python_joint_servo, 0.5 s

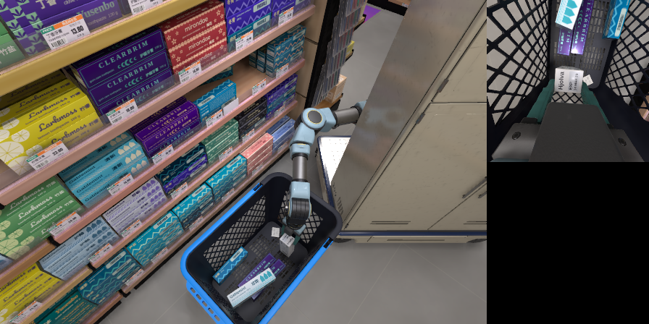R joints -13 80 75 74 -77 77 37, 616 352 263, 2 3 -100, 74 -67 -1, 49. Torso joints 86. Camera 792 799 1402, 1 -59 -81, -100 0 -1
arm.servo_j([-0.227, 1.395, 1.316, 1.296, -1.349, 1.343, 0.646])
arm.gripper.move(0.049)
torso.move(0.086)

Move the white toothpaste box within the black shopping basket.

arm.servo_j([-0.247, 1.385, 1.320, 1.238, -1.274, 1.438, 0.599])
arm.gripper.move(0.048)
